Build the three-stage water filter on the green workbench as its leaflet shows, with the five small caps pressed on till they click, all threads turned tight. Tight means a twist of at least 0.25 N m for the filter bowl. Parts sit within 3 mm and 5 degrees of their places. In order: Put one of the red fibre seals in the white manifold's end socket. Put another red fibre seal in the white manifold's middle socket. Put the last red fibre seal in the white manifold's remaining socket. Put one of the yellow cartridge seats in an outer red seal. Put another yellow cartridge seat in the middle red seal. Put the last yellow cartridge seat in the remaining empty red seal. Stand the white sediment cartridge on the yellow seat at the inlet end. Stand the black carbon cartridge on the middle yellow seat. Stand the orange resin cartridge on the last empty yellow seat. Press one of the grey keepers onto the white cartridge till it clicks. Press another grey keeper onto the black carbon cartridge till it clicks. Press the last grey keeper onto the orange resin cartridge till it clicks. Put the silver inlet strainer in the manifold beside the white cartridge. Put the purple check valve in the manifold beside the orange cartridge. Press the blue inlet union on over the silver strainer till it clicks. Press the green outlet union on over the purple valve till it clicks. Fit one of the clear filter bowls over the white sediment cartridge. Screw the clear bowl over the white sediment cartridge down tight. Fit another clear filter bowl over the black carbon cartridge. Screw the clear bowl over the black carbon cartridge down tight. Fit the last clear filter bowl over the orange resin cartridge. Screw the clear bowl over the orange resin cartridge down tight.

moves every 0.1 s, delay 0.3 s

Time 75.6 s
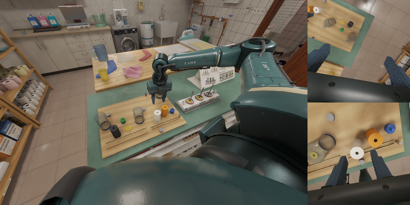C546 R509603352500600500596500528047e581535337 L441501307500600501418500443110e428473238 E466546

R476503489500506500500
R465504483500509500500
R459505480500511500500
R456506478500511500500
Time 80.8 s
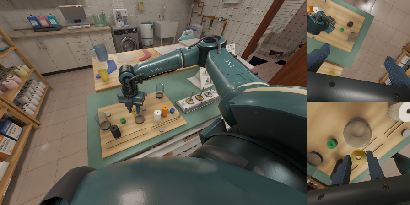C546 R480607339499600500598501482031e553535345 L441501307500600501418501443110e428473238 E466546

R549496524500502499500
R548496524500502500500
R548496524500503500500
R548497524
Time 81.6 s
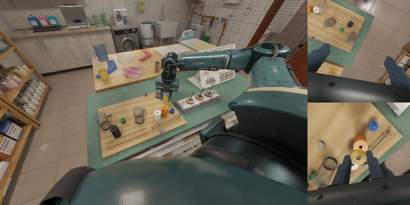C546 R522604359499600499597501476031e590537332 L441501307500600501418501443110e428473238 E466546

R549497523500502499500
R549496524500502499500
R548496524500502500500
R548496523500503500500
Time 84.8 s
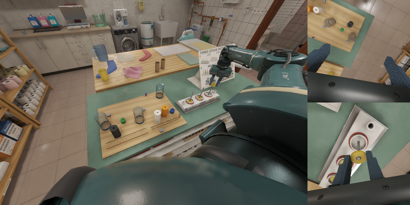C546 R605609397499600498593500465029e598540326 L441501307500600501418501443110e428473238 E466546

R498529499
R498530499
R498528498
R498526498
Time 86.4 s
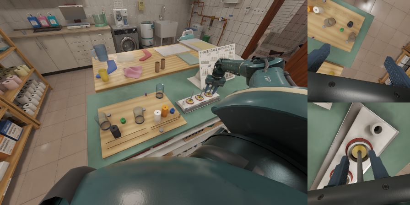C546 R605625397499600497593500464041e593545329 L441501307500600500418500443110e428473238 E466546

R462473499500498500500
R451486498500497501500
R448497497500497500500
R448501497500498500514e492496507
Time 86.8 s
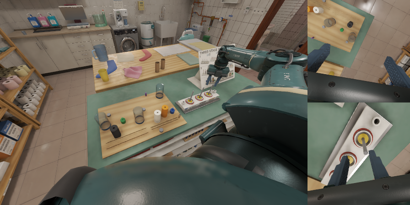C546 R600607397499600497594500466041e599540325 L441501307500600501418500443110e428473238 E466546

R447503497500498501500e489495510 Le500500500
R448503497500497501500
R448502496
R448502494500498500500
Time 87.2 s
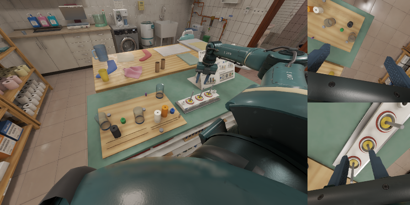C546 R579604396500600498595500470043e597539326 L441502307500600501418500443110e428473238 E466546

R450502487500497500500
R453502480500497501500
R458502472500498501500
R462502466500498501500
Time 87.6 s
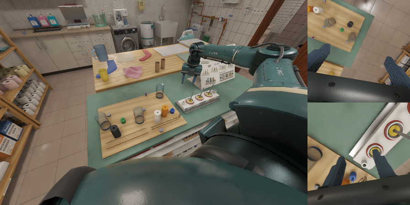C546 R556605394500600498596500473055e591537331 L441501307500600501418500443110e428473238 E466546

R465502461500497500500
R467502459500497500500e499497500
R468502459e497496502
R468502459500498501500e495497503
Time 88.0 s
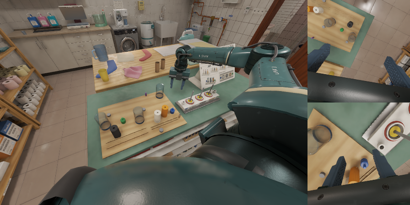C546 R536606381499600499597500477055e589537332 L441501307500600501418500443110e428473238 E466546

R468503459499497501500
R469504459499497500500
R471508462500498500500
R474512467500498500500
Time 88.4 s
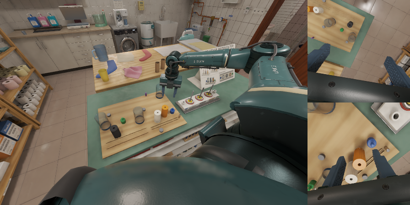C546 R523606366500600500598500480055e588536333 L441501307500600501418500443110e428473238 E466546

R482515477
R490516487499498501500
R497511495
hold
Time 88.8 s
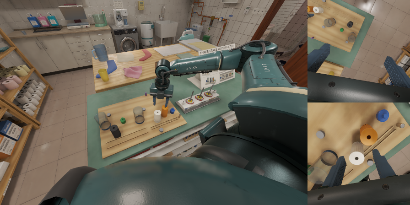C546 R510610349500600500599500484055e580537338 L441501307500600501418500443110e428473238 E466546

hold
R500500500
R500502500
R500511499500500499500
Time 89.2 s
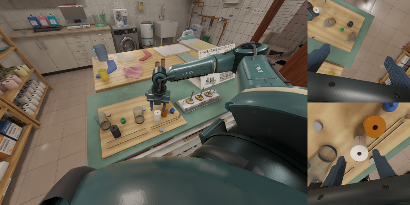C546 R508614347499600499599501485055e579538338 L441501307500600501418500443110e428473238 E466546

R501520498
R500523498501501499500
R500521499e493504503
R500515500500500500500
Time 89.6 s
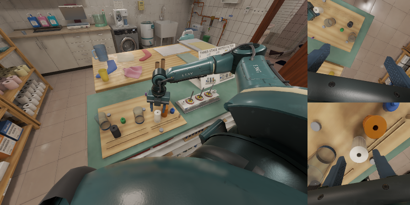C546 R508618346500600499599500485055e578540339 L441501307500600501418501443110e428473238 E466546

R500510500
hold
R500501500
R500500500
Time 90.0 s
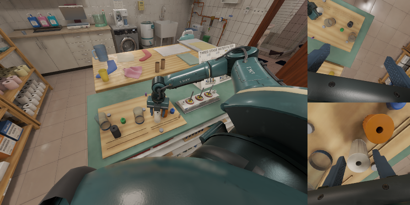C546 R508625346501600499599499485055e576541339 L441501307500600501418501443110e428473238 E466546

R500500500500500500479
hold
hold
hold
hold
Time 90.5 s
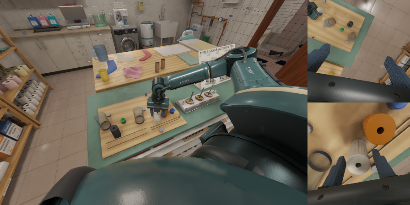C546 R508626346501600499599499485049e576542339 L441501307500600501418501443110e428473238 E466546

hold
R500500500500500500495
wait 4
R500492500
R500483500
R500471500
R500461500
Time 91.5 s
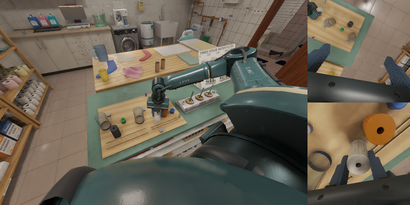C546 R508626346501600499599499485038e576542339 L441501307500600501418500443110e428473238 E466546

R503453502
R507452504500501499500
R517458511500503499500
R527467517500504500500
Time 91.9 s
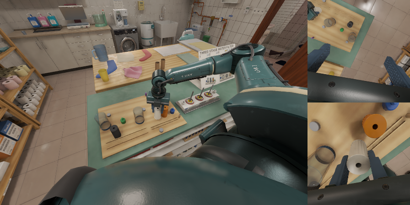C546 R509615346500600500599500485038e579538338 L441501307500600501418501443110e428473238 E466546

R536479522500505500500
R541488525500505500500
R543494526500504500500
R543495527500504500500
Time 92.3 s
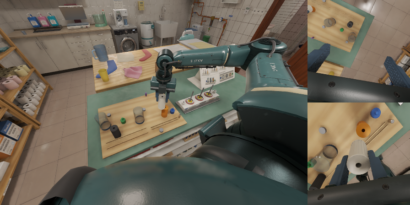C546 R517595351500600500598500480038e590535331 L441501307500600501418501443110e428473238 E466546

R543496526500504499500
R543496526500504499500
R544496527500504500500
R543496526501505500500
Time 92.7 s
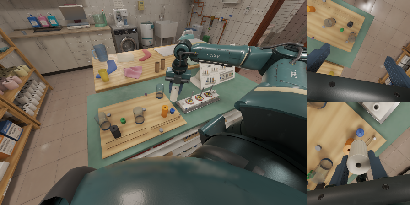C546 R534593361500600499597500475038e598536325 L441501307500600501418501443110e428473238 E466546

R541496525501504499500
R537496523500503499500
R529498518500503500500
R520500512
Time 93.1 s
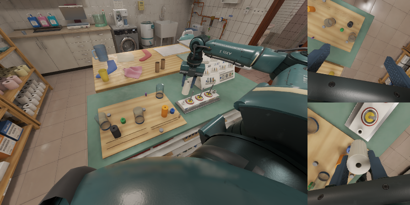C546 R552591372500600499595500469038e604538319 L441501307500600501418501443110e428473238 E466546

R511500506501501499500
hold
hold
hold
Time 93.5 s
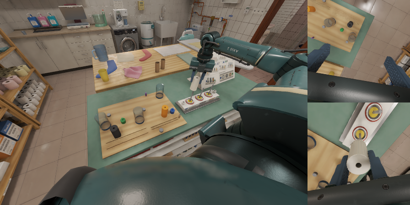C546 R565590379500600499594500465038e605538318 L441501307500600501418501443110e428473238 E466546

hold
hold
R500508500499500501500
R500515500
R501514500
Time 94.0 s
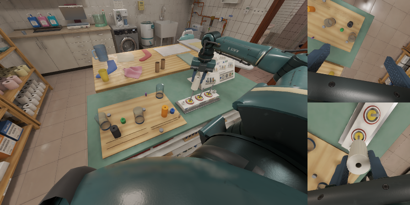C546 R566590380501600499594499465038e605538318 L441501307500600501418501443110e428473238 E466546

R501509500
R500506499
R500505500
R500504500
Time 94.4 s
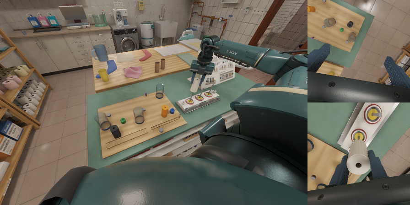C546 R566594380500600498594500465038e605539318 L441501307500600501418500443110e428473238 E466546

hold
hold
hold
R500511500
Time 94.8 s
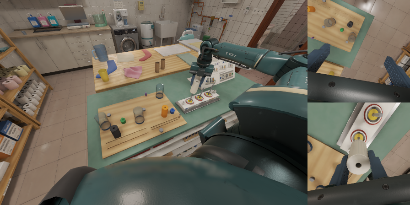C546 R566597380500600499594500465038e605539318 L441501307500600501418500443110e428473238 E466546

R500523500
R500529500
R500530500
R500529499
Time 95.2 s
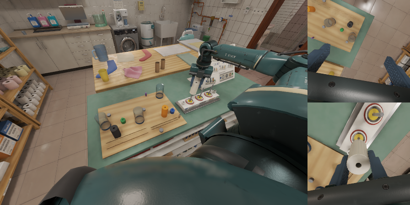C546 R566600380500600498594499465038e605539318 L441501307500600501418501443110e428473238 E466546

R500527499
R500521500
R500513500500500501511
R500506500
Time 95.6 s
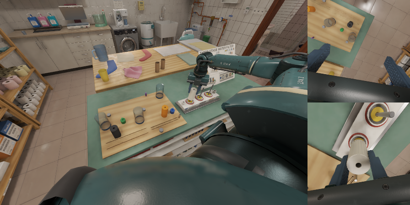C546 R566614380500600499593499465037e604540319 L441501307500600501418501443110e428473238 E466546

hold
hold
R500498500
R500490500
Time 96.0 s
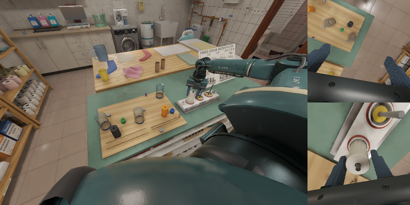C546 R566618380499600499593500465048e603541320 L441501307500600501418501443110e428473238 E466546

R499480499
R494468497500497500500
R487463493500494500500
R473473485500492500500
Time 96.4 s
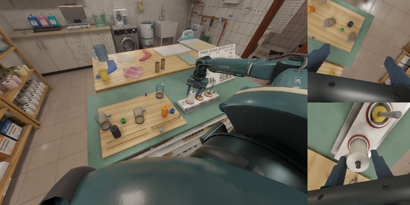C546 R566615380499600499593500464048e604541319 L441501307500600501418500443110e428473238 E466546

R460489478500491499500
R453498474500490499500
R452500474500490500506
R453500474499490501500e485496515 Le500500499
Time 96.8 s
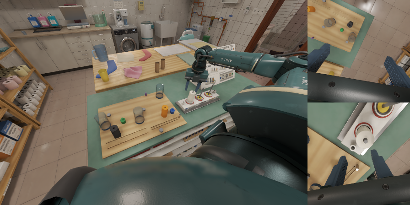C546 R555603374500600499597500475048e604540319 L441501307500600501418500443110e428473238 E466546

R453500473499491501500
R452500474500491500500
R453501473500490500500
R455500475500491501500
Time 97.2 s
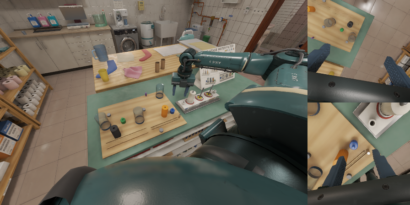C546 R538603364500600499599500488054e600539323 L441501307500600501418500443110e428473238 E466546

R458499477500492501500
R467500481500493500500
R477500487499495500500e483497510
R488500494e491495505
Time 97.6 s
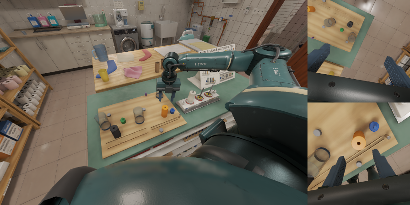C546 R518602354500600500600500501054e590538332 L441501307500600501418500443110e428473238 E466546

Re496498502
R500500500
hold
hold
